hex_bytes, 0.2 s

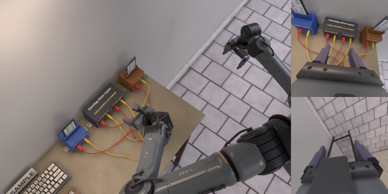R 458 1181 864, -11 99 1, 59 7 -80, 94. L -42 1129 524, -58 67 46, 62 0 79, 60. Base. Camera 2144, 1 88 48, 100 -2 0

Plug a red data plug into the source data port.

done
